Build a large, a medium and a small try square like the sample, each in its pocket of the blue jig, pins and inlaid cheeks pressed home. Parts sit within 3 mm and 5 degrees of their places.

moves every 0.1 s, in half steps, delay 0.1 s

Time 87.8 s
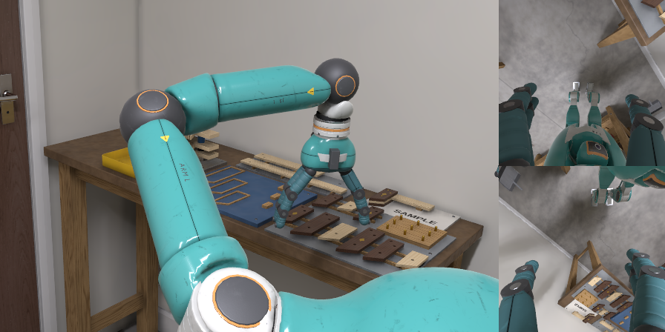C520 R626583480500600501401500487126t500425646i512574647m488574647e672552427 L542615495500600499599500512126t500575645i512426647m488426647e474569467

hold
R501492498e493486487 L500492500e499510507
R501476496e479456466 L501474498502500501500e502518517
R499460494503500500500e470434457 L500458497e504510518
R500454497e477434467 L500454497e506500512
R502464501e488446486 L500466500500500500500e508500509
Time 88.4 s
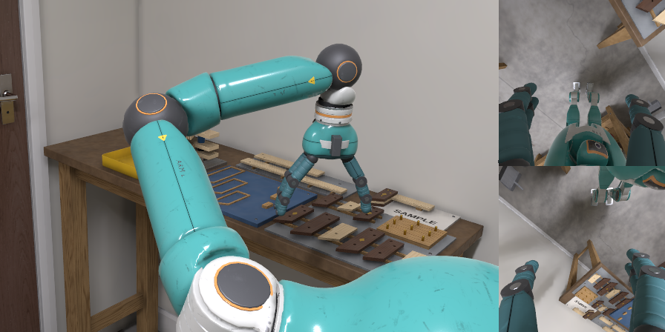C520 R626576479500600502401500487126t500425646i512574647m488574647e668544421 L542608495500600501599500512126t500575645i512426647m488426647e475571469

R501482506e496464499 L500486503498500499500e507512511
R499500507497500500500 L499502504497500500500e507520511
Le504518508
L500502500
hold
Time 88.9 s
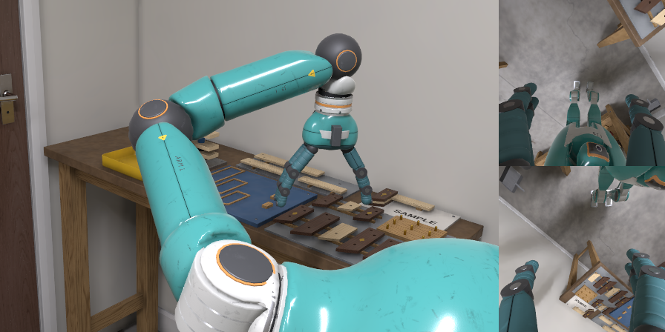C520 R626574480500600500401500487126t500425646i512574647m488574647e666535420 L542606496500600499599500512126t500575645i512426647m488426647e477573472

hold
hold
R499500502 B501501499
B503503498
B504505497
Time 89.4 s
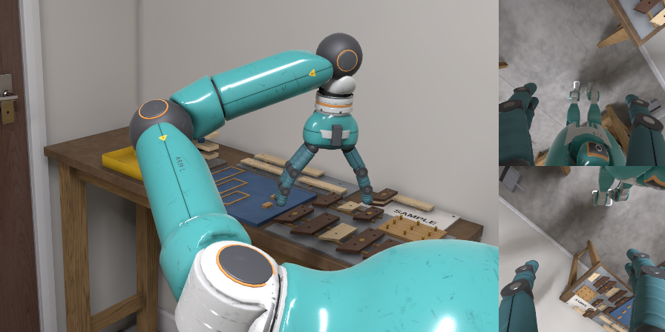C520 R626573480500600501401500487126t500425646i512574647m488574647e666536420 L542606496500600500599500512126t500575645i512426647m488426647e477574472

B505507496
B507509495
B509511494
B510513493
B511514492
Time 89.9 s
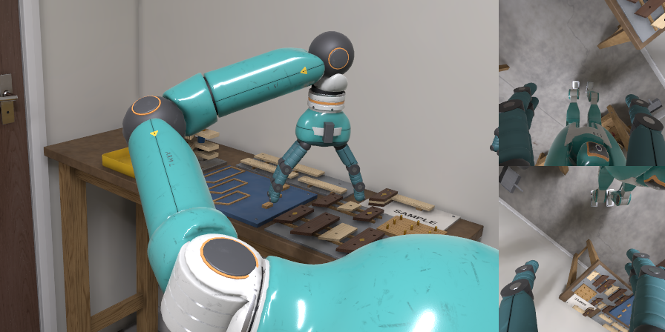C520 R622573482500600501401500489126t500425646i512574647m488574647e662536422 L539606499500600500599500510126t500575645i512426647m488426647e473574476

B513516490
B514517489
B515519489
B516521488
B518522487
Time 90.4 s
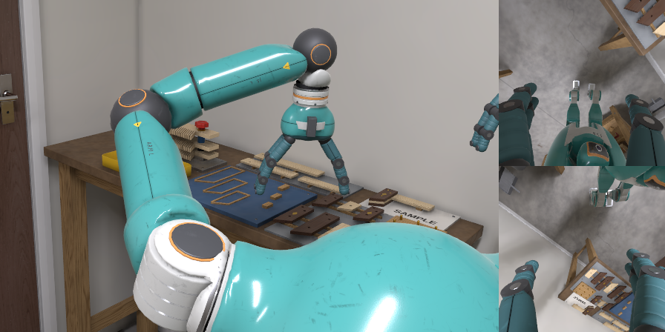C520 R616573486500600501400500493126t500425646i512574647m488574647e653536424 L533606507500600500600500506126t500575645i512426647m488426647e467573486

B519524486
L502500501 B521525485
B522526484
B523528483
B523529483
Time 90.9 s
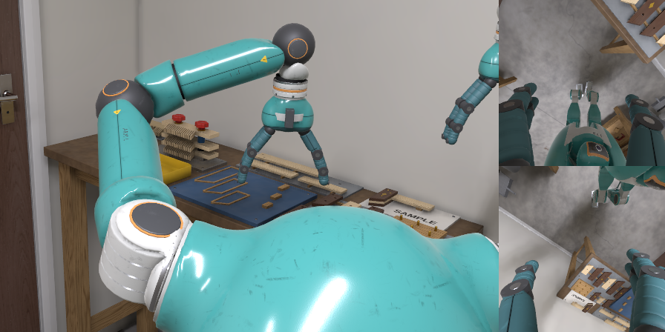C520 R605573493500600501400500500126t500425646i512574647m488574647e638536430 L524606520500600500600500500126t500575645i512426647m488426647e456573504

B524530482
B526532481
B527533481
B527533480
B528534480
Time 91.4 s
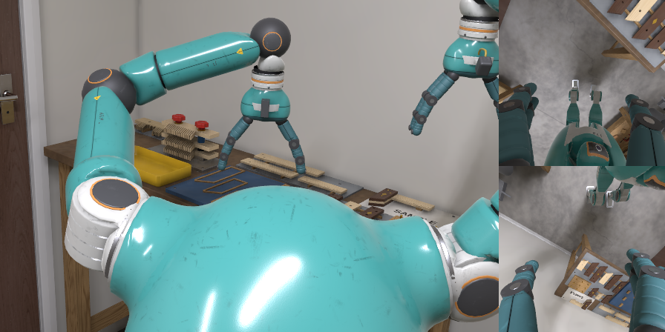C520 R595573502500600501400500506126t500425646i512574647m488574647e625536435 L515606533500600500600500493126t500575645i512426647m488426647e448573520

B529535479
B530536478
B530537478
B530538478
B531538477
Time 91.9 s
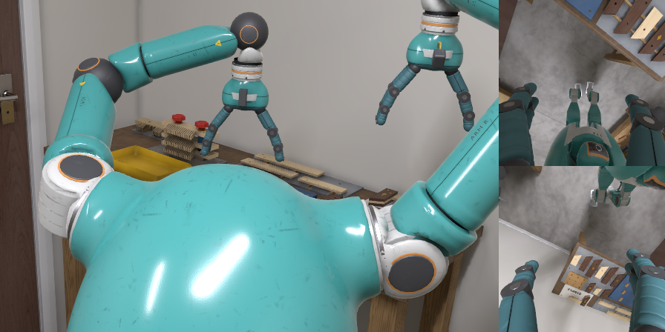C520 R581573514500600501401500515126t500425646i512574647m488574647e603536446 L505606553500600500599500484126t500575645i512426647m488426647e436573548

B532538477
B532539477
B532539477
B532539477
B532539477
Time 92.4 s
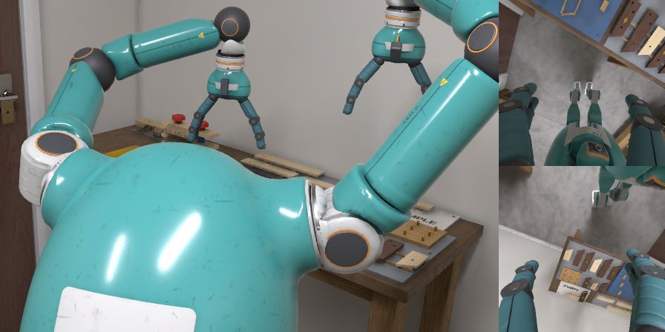C520 R569573528500600501403500524126t500425646i512574647m488574647e585536458 L497606573500600500597500475126t500575645i512426647m488426647e427573575

B532539476
B533539476
B532539477
B532539477
B532539477
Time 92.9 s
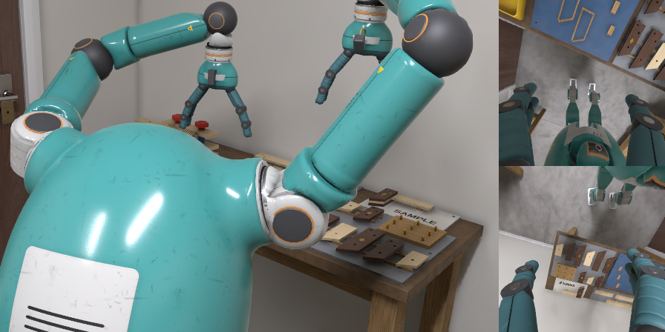C520 R558573543500600501406500533126t500425646i512574647m488574647e568536472 L491606594500600500594500467126t500575645i512426647m488426647e422573602

B531539477
B531538477
B531537478
B530536478
B529536479
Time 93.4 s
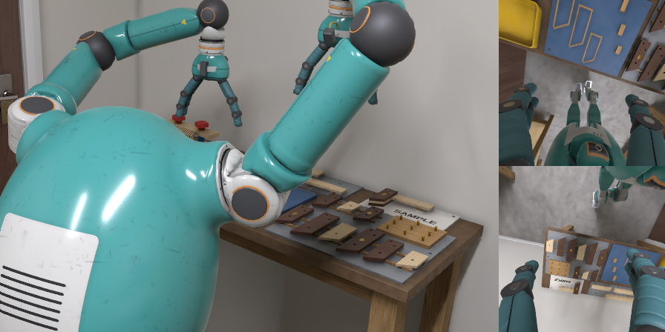C520 R550573557500600501408500540126t500425646i512574647m488574647e555536483 L486606613500600500591500459126t500575645i512426647m488426647e419573624

R501500498 B529535479
B528534480
B527533480
B526532481
B526532481
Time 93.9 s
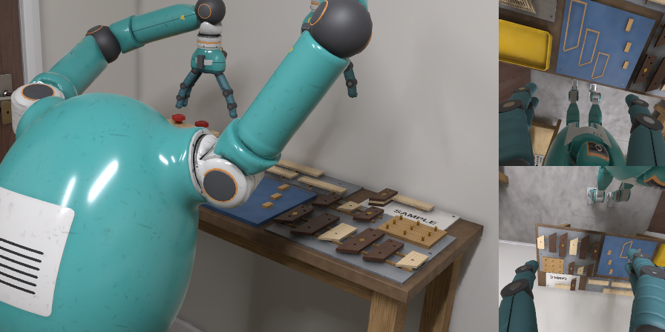C520 R543573571500600501412500547126t500425646i512574647m488574647e542536498 L484606632500600500588500452126t500575645i512426647m488426647e417573649

B525530482
B523529483
B522528484
B521526484
B520525485
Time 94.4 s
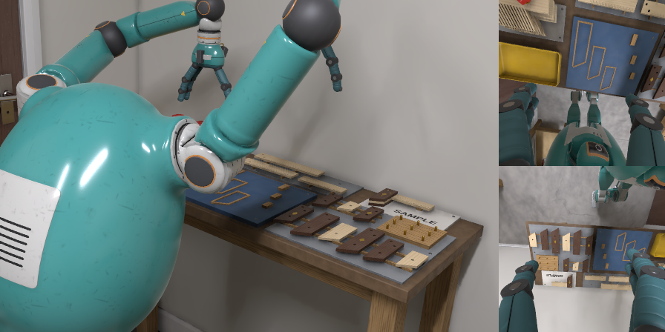C520 R538573583500600501415500553126t500425646i512574647m488574647e532536511 L483605649500600500584500446126t500575645i512426647m488426647e417573670

B519524486
B518522487
B517520488
B515519489
B514517490
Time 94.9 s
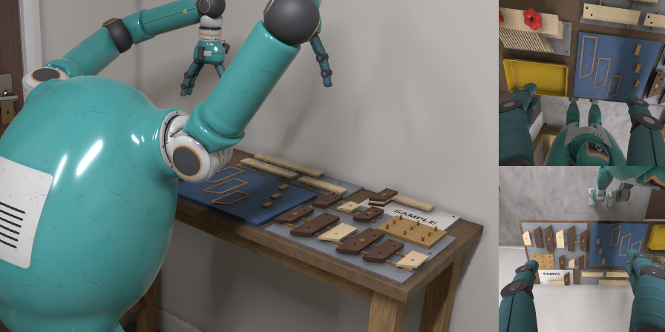C520 R534573593500600501418500557126t500425646i512574647m488574647e525536521 L483606661500600500582500442126t500575645i512426647m488426647e419573686

B512515491
B511514492
B510512493
B508510494
B507509495
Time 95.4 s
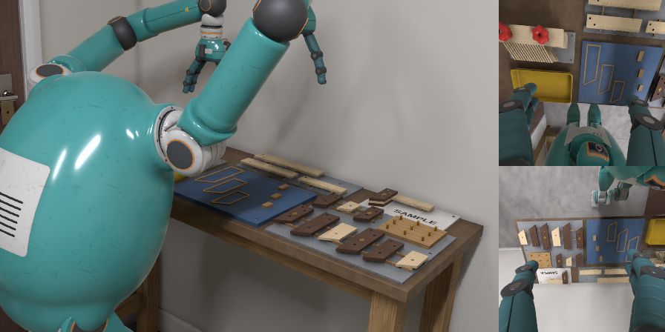C520 R532573599500600501420500560126t500425646i512574647m488574647e520536528 L483606669500600500580500440126t500575645i512426647m488426647e420573697

B505507496
B504505497
hold
hold
hold
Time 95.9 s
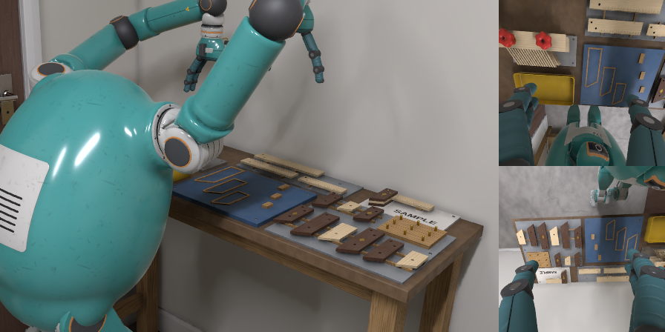C520 R532573602500600501421500561126t500425646i512574647m488574647e518536531 L484606672500600500579500439126t500575645i512426647m488426647e420573701

hold
hold
hold
hold
hold
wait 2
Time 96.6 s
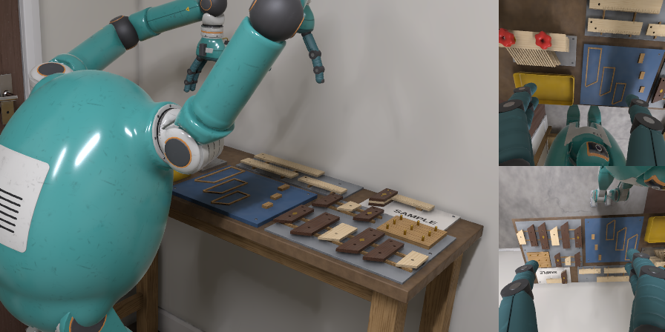C520 R532573601500600501421500561126t500425646i512574647m488574647e519536531 L484606672500600500579500439126t500575645i512426647m488426647e420573701

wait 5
R500508500t500508500i500492500m500492500 L487500510e481492505
R500514500t500512500i500488500m500488500e515510497 L472500524e457480510
R498510499t500511500i500489500m500489500 L455500536e436472511
Rt500509499i500490499m500490499 L442498546e417470512
Rt500507500i500489500m500489500 L432500551e414476510
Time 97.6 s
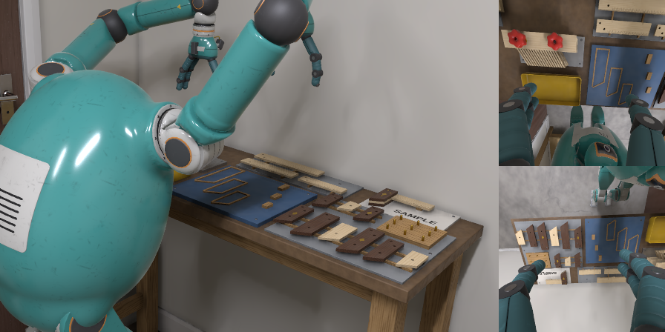C520 R532575601500600501421500561105t500438646i512561647m488561647e521537530 L474606679500600500579500439126t500575645i512426647m488426647e407568703

R499500502t500506500i500489500m500489500 L430500555
Rt500506500i500488500m500488500 L433502554
Rt500507500i500489498m500489498 L438498551
Rt500507499i500489493m500489493 L447498542
Rt500508500i500488488m500488488 L458500531
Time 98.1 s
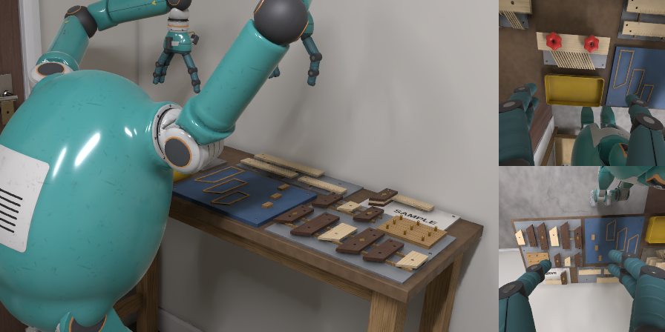C520 R532575601500600501421500561078t500448646i512543645m488543645e521537530 L457605693500600500579500439126t500575645i512426647m488426647e387569706

Rt500508498i500488486m500488486 L474500520
Rt500509495i500496493m500496493 L485500513
Rt500509492i500496495m500496495
Rt500510488
Rt500512491i500499499m500499499
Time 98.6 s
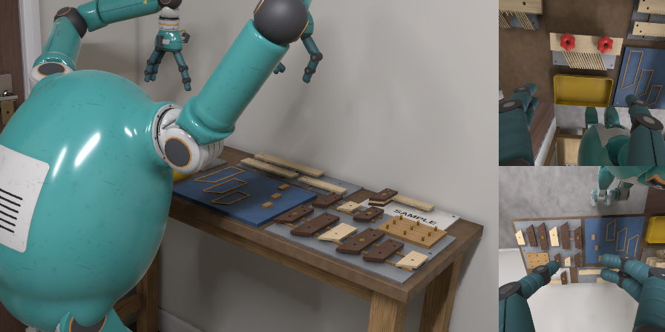C520 R532575601500600501421500561055t500460640i512532632m488532632e520537530 L453605696500600500579500439126t500575645i512426647m488426647e382570706

Rt500513498i500493497m500493497
Rt500499500i500499499m500499499
Rt500498496
R499500502t500499496i500501500m500501500
R496502505503496502500t500506497i500494498m500494498
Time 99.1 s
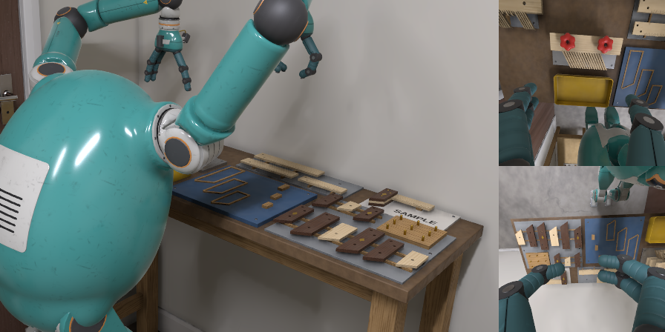C520 R532575601500600501421500561044t500468631i512529630m488529630e520537531 L453606696500600500579500439126t500575645i512426647m488426647e382570706

R491504508507492508500t500500498i500501500m500501500e504504495
R485506513511488511500t500499499e501502493
R478506518515484514500e502504491
R473506525519480517500e503506490
R468506531524476521500e504508488
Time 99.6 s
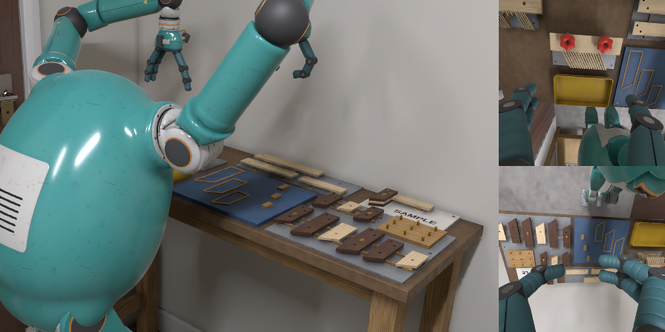C520 R527577605490599510415487551043t500469629i512530630m488530630e521538529 L453606696500600500579500439126t500575645i512426647m488426647e382570706

R463502535530474523500e505508486
R459496539536474525500e505510484
R459488544542474527500e506512482
R459480547548476527500e509514482
R462470549552480525500e509516479
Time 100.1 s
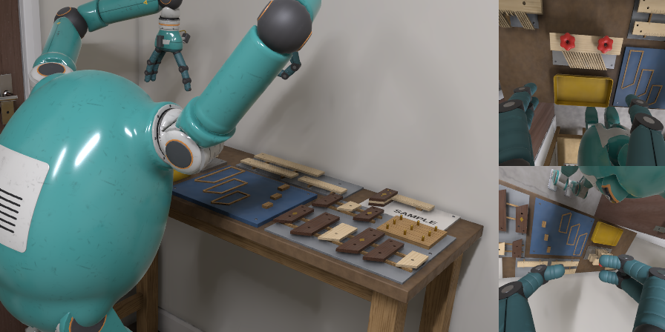C520 R516575617462586535413454519044t500469629i512530630m488530630e522540526 L453606696500600500579500439126t500575645i512426647m488426647e383570706

R468460551557486524500e509516479
R480450552562492525500e512518479
R494444551563500523500e512520479
R512442550562508521500e513522480
R530440549561518517500e513522480
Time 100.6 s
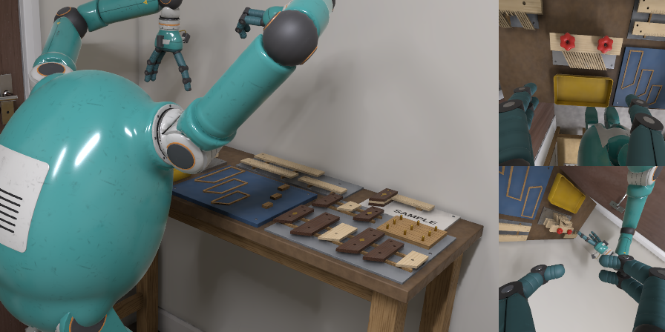C520 R509561632443545569425437480044t500469629i512530630m488530630e525544520 L453606696500600500579500439126t500575645i512426647m488426647e382570706

R550446544556528513500e513522480
R570460537549538512500e513524480
R586480529539546512500e515526481
R600504521525552510500e515526481
R607532515511556506500e517526485
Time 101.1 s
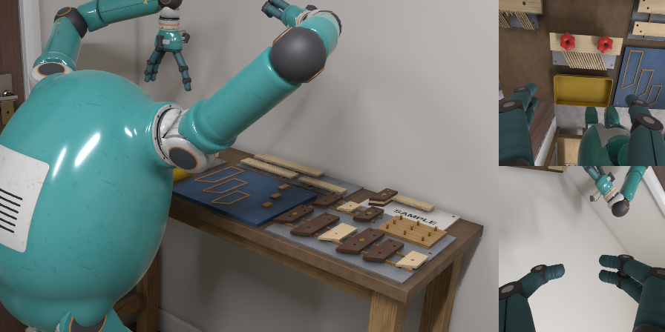C520 R528549643468501595425438476044t500469629i512530630m488530630e528550516 L453605696500600500579500439126t500575645i512426647m488426647e382570706

R608562505494556505500e517526488
R600592494479552504500e517528488
R585614485466546504500e517526491
R565630475455538506500e518526493
R545634464448528505500e518524496
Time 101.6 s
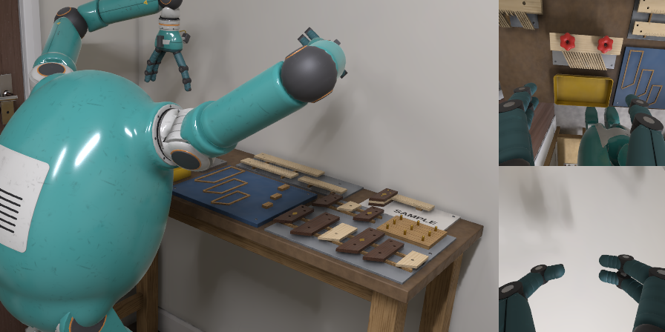C520 R557576642518521596428436527044t500469629i512530630m488530630e534559512 L453605696500600500579500439126t500575645i512426647m488426647e383570706

R530634455444518504500e518522499
R516624449442510506500e519520502
R507614445442506506500e518520506
R500602442444500507500e519520507
R495586441447496507500e519518507
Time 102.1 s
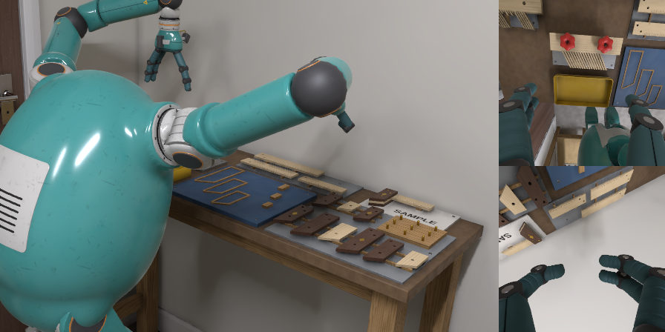C520 R562609629524564573434455561044t500469629i512530630m488530630e538564512 L453606696499600500579500439126t500575645i512426647m488426647e383570706

R492570438449494506500e518518509
R491562437451494508500e518518509
R489550439455492509500e517516511
R490540441458490508500
R487534445463488509500
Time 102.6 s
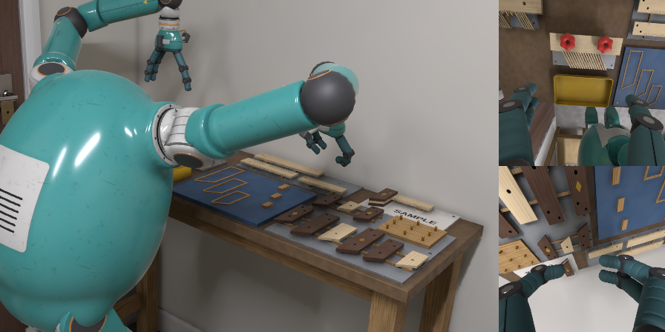C520 R559628610514592536431483570044t500469629i512530630m488530630e543568515 L453605696500600500579500439126t500575645i512426647m488426647e382570706

R485528448465488509500
R485520453470490510500
R488514460473490509500
R490510464475490509500
R490508470479492507500
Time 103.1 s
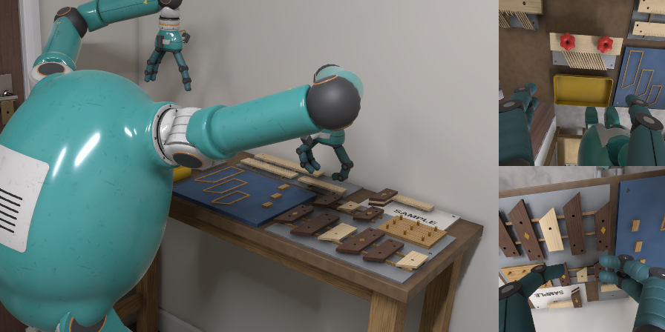C520 R555633598505599512425496566044t500469629i512530630m488530630e545570516 L453606696500600500579500439126t500575645i512426647m488426647e382570706

R491504475485494506500
R493502479489494504500
R495502486493496502500
R498502493496498502500
hold
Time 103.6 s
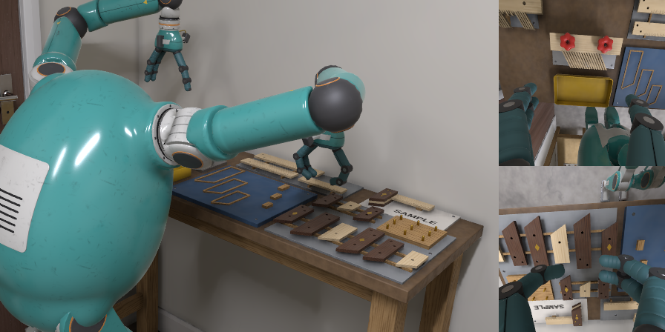C520 R554634592500600501422500562044t500469629i512530630m488530630e546571517 L453605696500600500579500439126t500575645i512426647m488426647e383570706

hold
R500518500
R500540500
R500560500500502503500
R500570500
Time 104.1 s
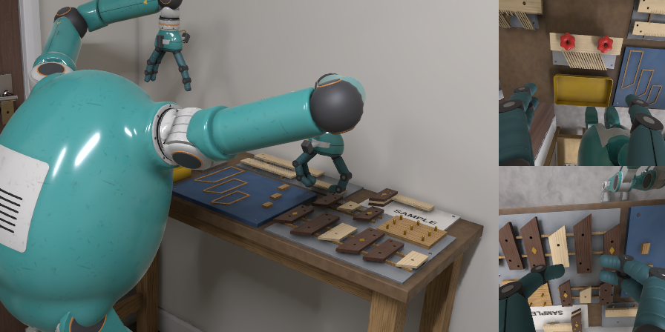C520 R554640592500600500422499562044t500469629i512530630m488530630e547572518 L453605696500600500579500439126t500575645i512426647m488426647e383570706

R500566497
R500552497
R500532500
R500518500
hold
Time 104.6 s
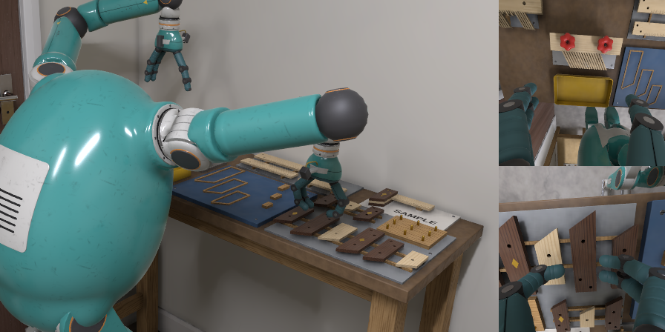C520 R554654592498600500422498563044t500469629i512530630m488530630e549576519 L453605696500600500579500439126t500575645i512426647m488426647e383570706

R500502500
hold
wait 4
R501512506503500500500
R503524510
R501528508
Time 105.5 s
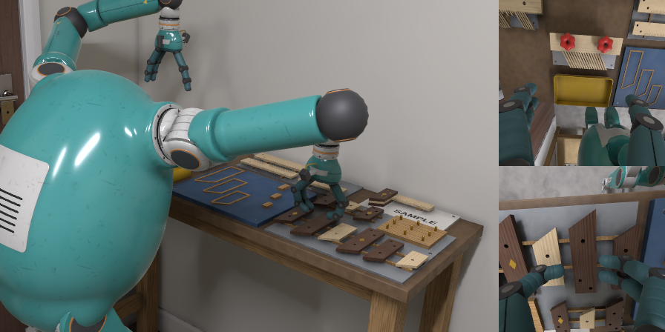C520 R554656592499600501422498563044t500469629i512530630m488530630e550577520 L453605696500600500579500439126t500575645i512426647m488426647e383570706

R501524506501498498500
R500518503
R499512502
R500506500
R500502500
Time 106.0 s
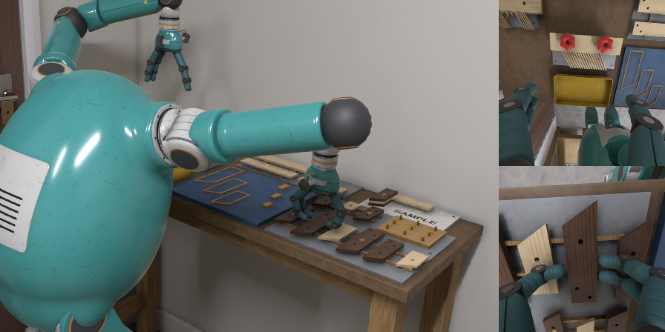C520 R554662594499600502422498562044t500469629i512530630m488530630e552581521 L453605696500600500579500439126t500575645i512426647m488426647e383570706

hold
Rt500506500i500496500m500496500
hold
Rt500506500i500495500m500495500
Ri500495500m500495500
Rt500499499i500499500m500499500
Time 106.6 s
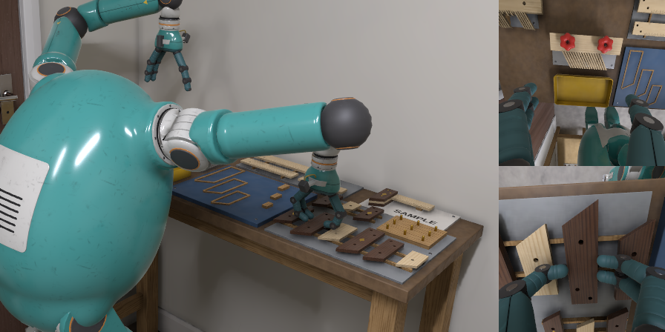C520 R554662594499600502422498562036t500473630i512527630m488527630e552581521 L453605696500600500579500439126t500575645i512426647m488426647e383570706

Rt500501498i500498499m500498499
Ri500499499
R500500500t500503499i500498500m500498500
R500498500
hold
Rt500504499i500497499m500497499
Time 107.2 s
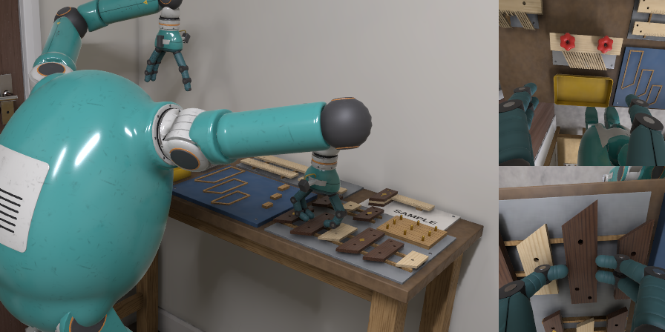C520 R554662594499600502422498562035t500473629i512526631m488526630e552580521 L453606696500600500579500439126t500575645i512426647m488426647e383570706

Rt500505499i500496499m500496499
hold
R500496500t500506498i500495498m500495498
R500482500i500494498m500494498
R498466503t500507497
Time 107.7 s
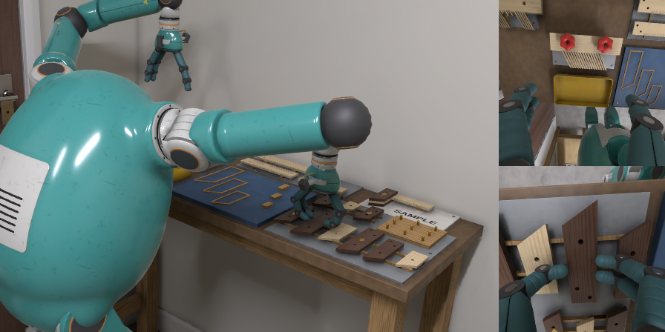C520 R554661594499600502422498562035t500473630i512526631m488526631e552580521 L453606696500600500579500439126t500575645i512426647m488426647e383570706

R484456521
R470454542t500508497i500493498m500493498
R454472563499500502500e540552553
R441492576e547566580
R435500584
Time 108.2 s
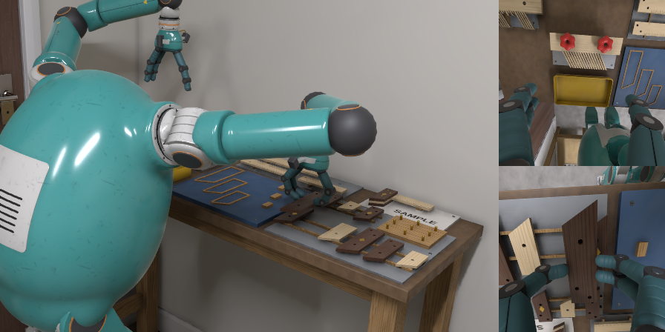C520 R544651606499600502422498562035t500473630i512525631m488525631e558589532 L453606696500600500579500439126t500575645i512426647m488426647e383570706

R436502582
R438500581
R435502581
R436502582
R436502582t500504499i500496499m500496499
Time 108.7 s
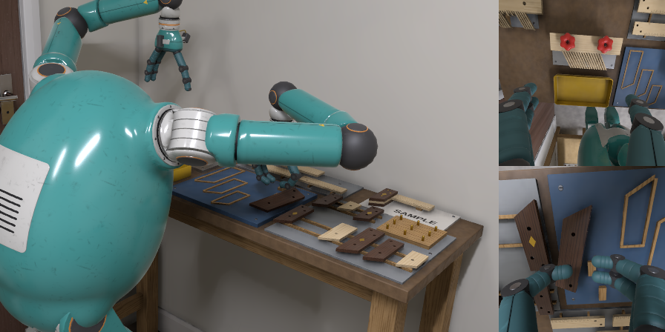C520 R526651629499600501422498562021t500481627i512519629m488519629e564605564 L453605696499600500579500439126t500575645i512426647m488426647e383570706

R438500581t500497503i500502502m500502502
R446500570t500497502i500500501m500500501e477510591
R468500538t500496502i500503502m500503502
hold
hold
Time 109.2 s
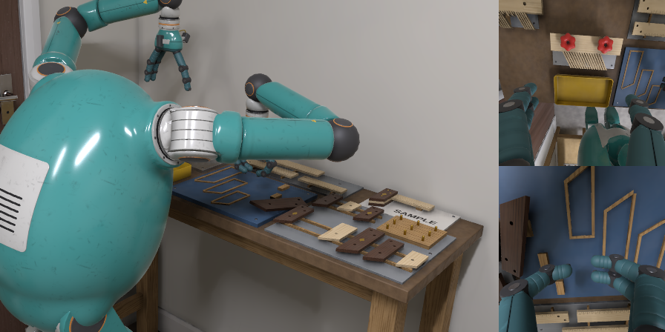C520 R515651643499600501422498562024t500478629i512520630m488520630e560607583 L453606696500600500579500439126t500575645i512426647m488426647e382570706

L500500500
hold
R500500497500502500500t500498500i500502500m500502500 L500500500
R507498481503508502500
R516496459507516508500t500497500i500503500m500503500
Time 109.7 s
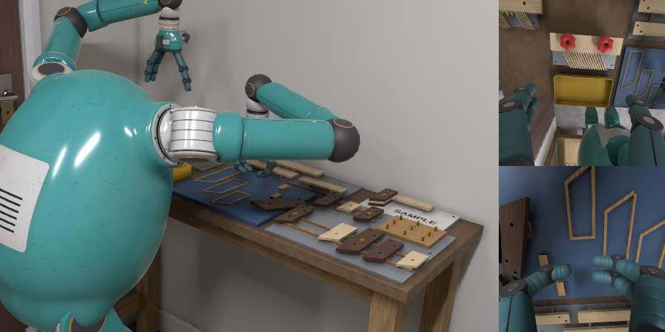C520 R515651642498600502423498563027t500477629i512522631m488522631e560608582 L453606696500600500579500439126t500575645i512426647m488426647e382570706

R524494440509524512500t500497500i500503500m500503500
R528494428509530515500t500497500i500503500m500503500
R530494425508532516500t500495501i500505500m500505500
R529494426508530516500t500497501i500503500m500503500
R527500432506528515500t500495500i500505500m500505500
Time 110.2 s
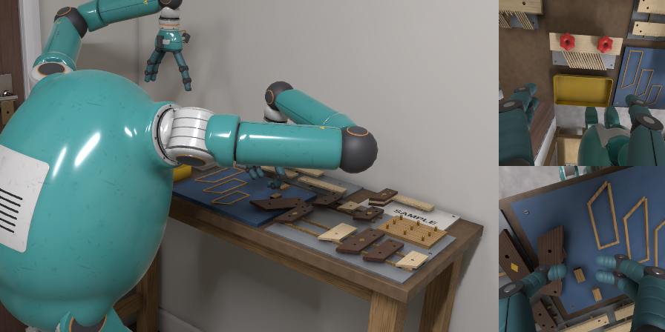C520 R523650623486598513445481581038t500472630i512527631m488527631e563601547 L453606696500600500579500439126t500575645i512426647m488426647e382570706

R521510443505522514500
R513518467502512507500
R506520489500504503500
hold
R502504501
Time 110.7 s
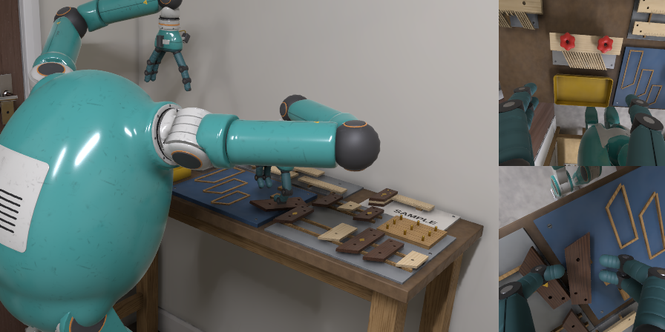C520 R526653615481597517455476586044t500468629i512530631m488530631e560594533 L453606696500600500579500439126t500575645i512426647m488426647e382570706

hold
hold
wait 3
R500514500497500498500
R499526502495500496500
R499526502495500496500
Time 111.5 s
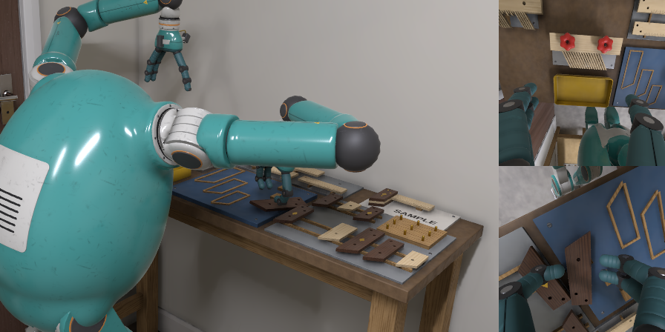C520 R526655615482597516455477586045t500468629i512531631m488531631e560596534 L453605696500600500579500439126t500575645i512426647m488426647e383570706

R500522500
R500516500
R498512499
R500508500
hold
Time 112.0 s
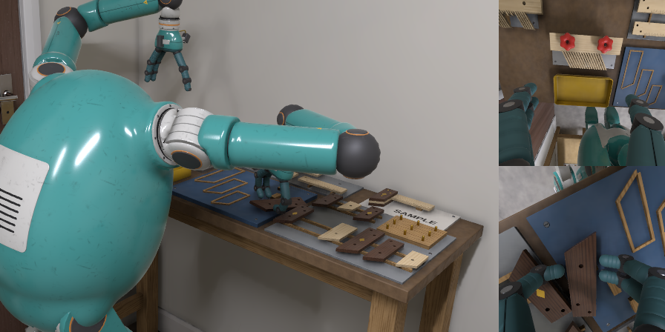C520 R526660615484598514455480587045t500468629i512531631m488531631e561599536 L453606696500600500579500439126t500575645i512426647m488426647e383570706

hold
Rt500506501i500495500m500495500
Rt500507501
Ri500495499m500495499
Rt500499500i500499500m500499500
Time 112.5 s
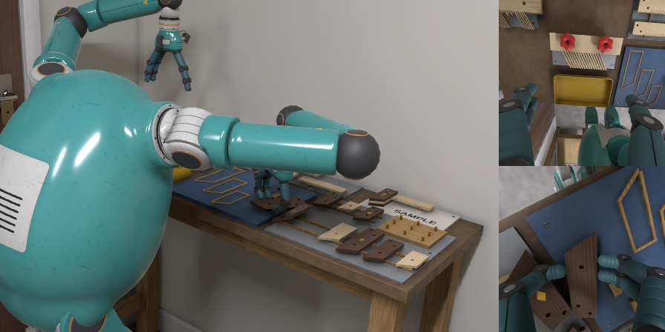C520 R526661615484598514455480587038t500472630i512528631m488528631e561600536 L453606696500600500579500439126t500575645i512426647m488426647e383570706

Rt500502498i500497499m500497499
hold
R500500500
R500498500t500503499i500497499m500497499
hold
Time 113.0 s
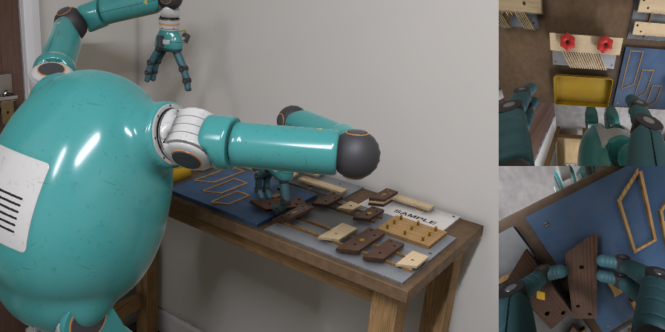C520 R526660615484598514455480587036t500473629i512527631m488527631e561600536 L453606696500600500579500439126t500575645i512426647m488426647e383570706

R500498500
hold
hold
Rt500504498i500497499m500497499
R500496500
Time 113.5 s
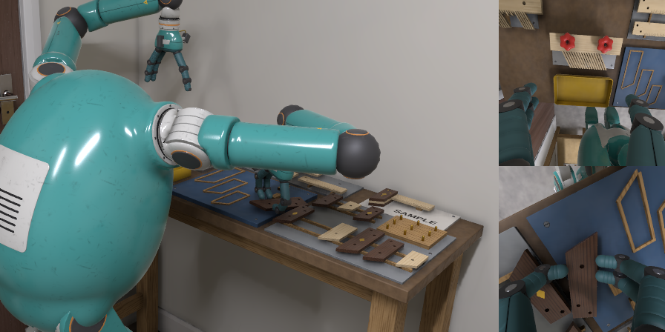C520 R526660615484598514455480587035t500473629i512526630m488526630e561599536 L453606696500600500579500439126t500575645i512426647m488426647e383570706

R500494500t500505498i500496499m500496499
R500490500t500506498
R500480500i500495499m500495499
R496468505t500507497i500494498m500494498
R483464522498494496500
